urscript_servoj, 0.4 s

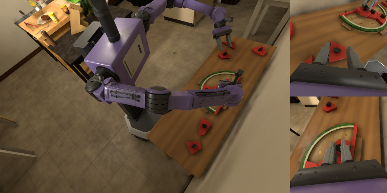R joints 100 3 47 54 24 -55 102, 609 99 58, -4 80 -60, 100 5 0, 17. L joints 73 82 94 92 124 54 -86, 558 361 64, 45 -66 -59, -82 -57 0, 47. Torso joints 719. Base. Camera 508 -454 773, -37 39 -84, 90 39 -21
servoj([1.7404, 0.0525, 0.8197, 0.9347, 0.4107, -0.9658, 1.7784]) # right
rq_move(209) # right
servoj([1.2751, 1.4290, 1.6324, 1.6066, 2.1714, 0.9481, -1.5064]) # left
rq_move(126) # left
set_torso([0.719])
set_base([0.000, 0.000, 0.0000])

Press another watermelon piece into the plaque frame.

servoj([1.7303, 0.0421, 0.8199, 0.9099, 0.4133, -0.9786, 1.7838]) # right
rq_move(255) # right
servoj([1.2507, 1.3904, 1.6167, 1.5828, 2.1971, 0.9045, -1.5217]) # left
